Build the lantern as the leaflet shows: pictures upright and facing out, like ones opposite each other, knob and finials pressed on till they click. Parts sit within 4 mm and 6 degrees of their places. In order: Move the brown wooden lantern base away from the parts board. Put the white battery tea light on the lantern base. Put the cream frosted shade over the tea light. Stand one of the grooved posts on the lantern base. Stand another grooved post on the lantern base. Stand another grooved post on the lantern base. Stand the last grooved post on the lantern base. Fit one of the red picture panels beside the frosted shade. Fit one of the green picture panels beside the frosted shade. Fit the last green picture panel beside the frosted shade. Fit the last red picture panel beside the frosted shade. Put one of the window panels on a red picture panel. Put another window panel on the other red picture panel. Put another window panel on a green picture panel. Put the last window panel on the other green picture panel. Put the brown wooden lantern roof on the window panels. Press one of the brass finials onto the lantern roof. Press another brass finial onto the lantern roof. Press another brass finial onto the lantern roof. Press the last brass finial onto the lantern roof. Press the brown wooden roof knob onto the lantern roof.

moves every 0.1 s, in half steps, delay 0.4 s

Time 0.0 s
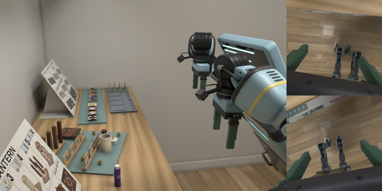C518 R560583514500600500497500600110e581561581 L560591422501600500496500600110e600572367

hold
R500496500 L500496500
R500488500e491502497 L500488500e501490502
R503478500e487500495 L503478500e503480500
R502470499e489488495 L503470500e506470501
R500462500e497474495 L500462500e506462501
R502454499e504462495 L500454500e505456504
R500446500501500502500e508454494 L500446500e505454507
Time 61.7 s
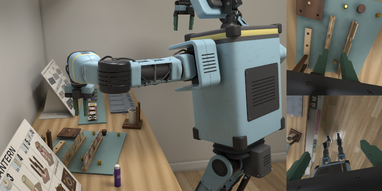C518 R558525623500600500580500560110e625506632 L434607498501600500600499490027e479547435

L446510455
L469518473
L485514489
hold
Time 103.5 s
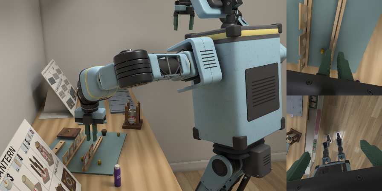C518 R558525623500600500580500560110e625506632 L450626478500600500599500489014e493539422

hold
L500508500
L500514500
L500516500
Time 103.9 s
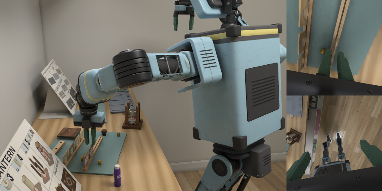C518 R558525623500600500580500560110e625506632 L449628477500600500600500491014e493539423

L498514501
L498510501
hold
L500502500
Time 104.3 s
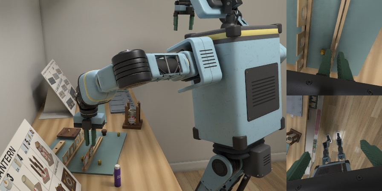C518 R558525623500600500580500560110e625506632 L449630477500600500600500491014e492539423

L500500500501500502486
L500500500
hold
hold
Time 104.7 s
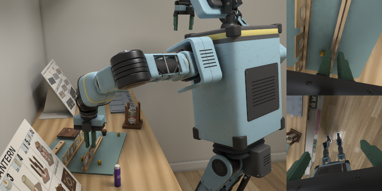C518 R558525623500600500580500560110e625506632 L449631477500600500600500491014e491539424

hold
hold
L500486500
L500470500
L502452499
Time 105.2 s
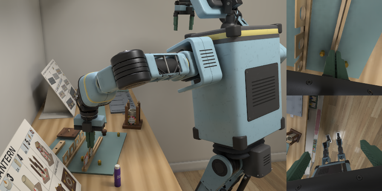C518 R558525623500600500580500560110e625506632 L449631477500600500600500491001e492539424

L503440505
L515444531499488498500e503502498
L528456561499476498500e484512511
L535468578500468500500e472516519
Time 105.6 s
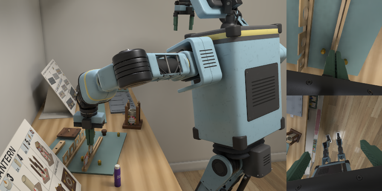C518 R557525623500600500580500560110e625506632 L449627477499600500600501491001e493539423

L536474582500464500500
L536478580502464499500
L533480575502462499500
L530480571500462500500
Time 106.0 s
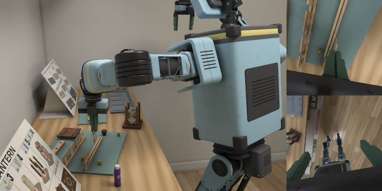C518 R558525623500600500580500560110e625506632 L453616486500600500600500503001e494538422

L531480569500462500500
L530480567502462499500
L530482567502462499500
L529482565500462500500
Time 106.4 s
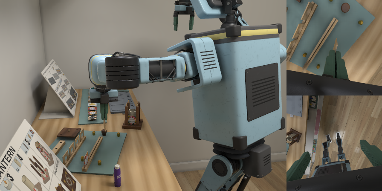C518 R558525623500600500580500560110e625506632 L462610505499600500594501534001e483543431

L529482565500462500500
L529482565502462499500
L529482565502462499500
L529482565500462500500
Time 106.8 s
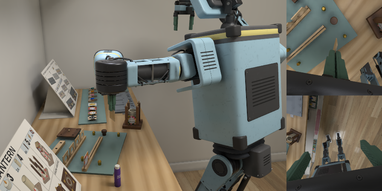C518 R558525623500600500580500560110e625506632 L467607518500600500583500556001e476547439

L530482567500462500500e470514579
L529480570502462499500
L530478571502464499500
L534478574500462500500
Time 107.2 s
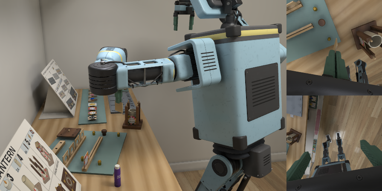C518 R558525623500600500580500560110e625506632 L474602534500600500560500580001e466554457

L536480580500462500500
L538486586500464500500
L537494584500466500500
L526514558502476499500
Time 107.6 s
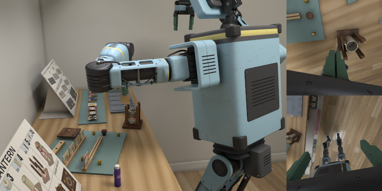C518 R558525623500600500580500560110e625506632 L480598547500600500539500592001e462556471

L512532528502490499500
L503526508
L501510502501500502500
hold
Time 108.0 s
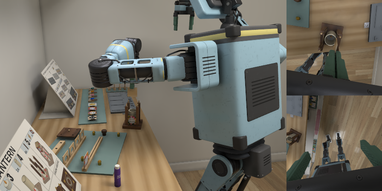C518 R558525623500600500580500560110e625506632 L488596565500600499514501599001e461558493

hold
L499502498499500498500
L499506498
L499512498
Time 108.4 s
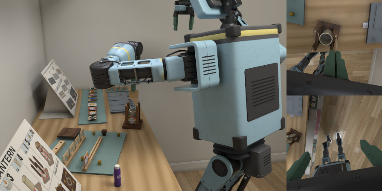C518 R557525623500600500580500560110e625506632 L489600567500600500511500599001e461560497

L500518500
L500520500
L500518500
L500516500e502498499
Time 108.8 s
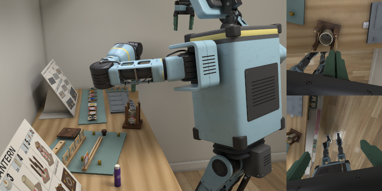C518 R557525623500600500580500560110e625506632 L489601567500600499511501599001e461561497

L500514500
hold
hold
L500500500
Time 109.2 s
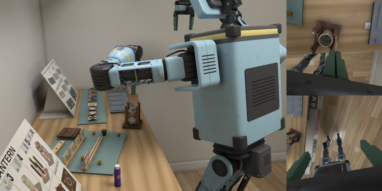C518 R558525623500600500580500560110e625506632 L489606567500600499511501599001e461562496

hold
L500504500
L500516500
L500530500
L500542500
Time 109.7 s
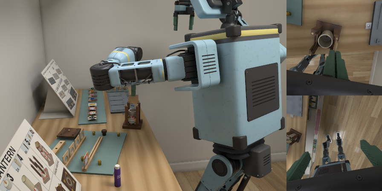C518 R557525623500600500580500560110e625506632 L489607567500600499511501599001e462562496

L500550500
L500552500
L500550500
L500536500
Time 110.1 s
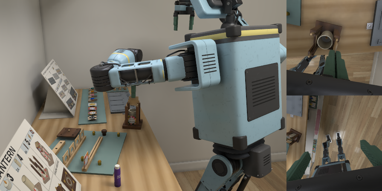C518 R558525623500600500580500560110e625506632 L489611567500600499511501599001e462565495

L500520500
hold
L500502500
hold
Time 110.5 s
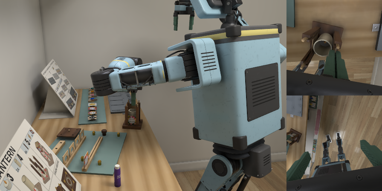C518 R558525623500600500580500560110e625506632 L489622567500600499511501599001e463569495

hold
L500500500498498501510
L500500500498498501509
L500500500500500500500
hold
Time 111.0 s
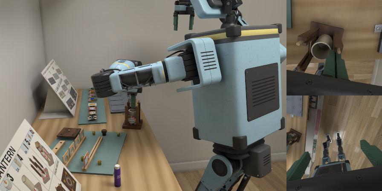C518 R558525623500600500580500560110e625506632 L489624567500600499511501599001e463570494

hold
hold
L500478500
L500456500
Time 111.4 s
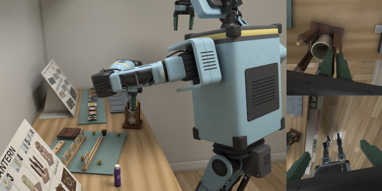C518 R558525623500600500580500560110e625506632 L489624567500600499510501599010e463570495

L500440500
L498436494500498500504
L489446471500492500500
L479466442500482500500e492472440
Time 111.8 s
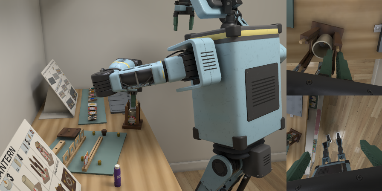C518 R557525623500600500580500560110e625506632 L489621567500600499511501599010e463569495

L468488420500472500500e497476412
L465506412500468500500e506482396
L465512412500466500500
L468516415499464498500
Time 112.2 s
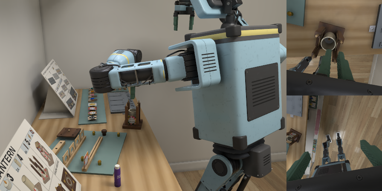C518 R558525623500600500580500560110e625506632 L488609563500600499506501600014e462564493

L469516421499464498500
L471514423500464500500
L471514423500466500500
L470514426500466500500
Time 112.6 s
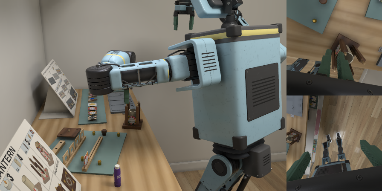C518 R558525623500600500580500560110e625505632 L480609544500600499482501598014e463559472

L472514429500464500500
L472514429500464500500
L472512429500464500500
L472512429502464499500
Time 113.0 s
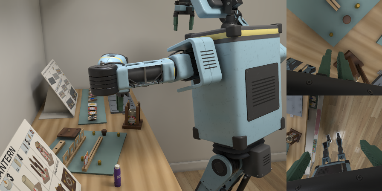C518 R558525623500600500580500560110e625506632 L473613527500600499456501590014e469554452

L472514429500464500500
L471512427500466500500e544476455
L471512427500466500500
L471514427501464502500
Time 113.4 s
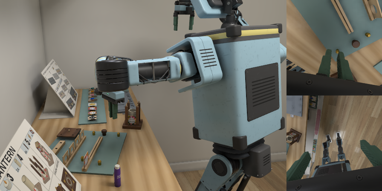C518 R558525623500600500580500560110e625506632 L468615511500600500433500574014e477547438

L470514426500464500500
L469514421500464500500
L467516418500466500500
L467516414500466500500
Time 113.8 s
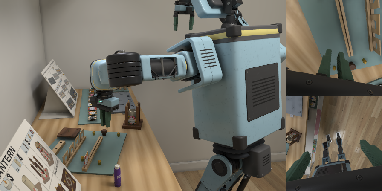C518 R558525623500600500580500560110e625506632 L461618495500600500416500554014e487540428

L465518412500466500500e532492480
L468520415500470500500
L474524438500480500500
L484524463500488500500
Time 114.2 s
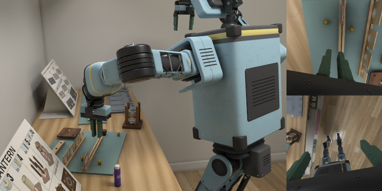C518 R558525623500600500580500560110e625506632 L454622478500600500404500530014e495535422

L494516485
hold
L500500500
hold
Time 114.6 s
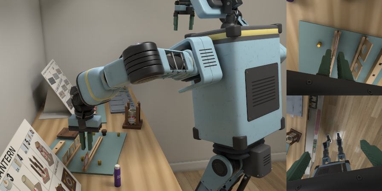C518 R558525623500600500580500560110e625506632 L448626462500600500401500511014e500534419

L500502500
L500508500
L499512498501498502500
L499514498
L500512500
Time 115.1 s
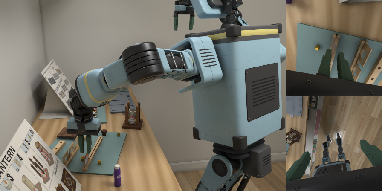C518 R558525623500600500580500560110e625506632 L448628460500600500400500509014e500534419

L500510500
L500506500
L500504500
hold
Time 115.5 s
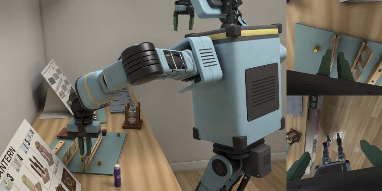C518 R558525623500600500580500560110e625506632 L448630460500600501400500509014e500534419

hold
L500500500500500500486
hold
hold
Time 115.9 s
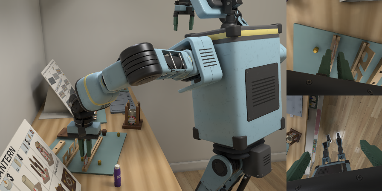C518 R558525623500600500580500560110e625506632 L448631460500600501400500509014e499535419

hold
hold
hold
L500486500
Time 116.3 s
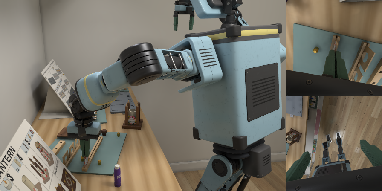C518 R558525623500600500580500560110e625506632 L448631460500600501400500509001e499535419

L500468500
L502450499
L502442503500502500500e522490490
L509450523500514500500e511496495
L515464546500528500500e497500502
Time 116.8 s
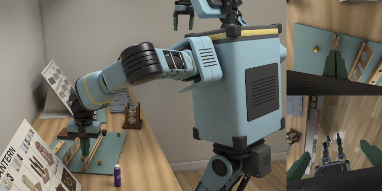C518 R557525623500600500580500560110e625506632 L448629460500600501400500509001e499534419

L519476555497536500500e487504506
L519484555497538500500
L518488553500538500500
L517490549500536500500
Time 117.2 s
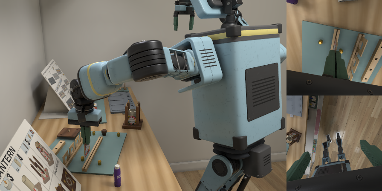C518 R558525623500600500580500560110e625506632 L449618464499600501401499516001e503532417

L516490547500536500500
L515490546500538500500
L515490546502538499500
L514490544500538500500
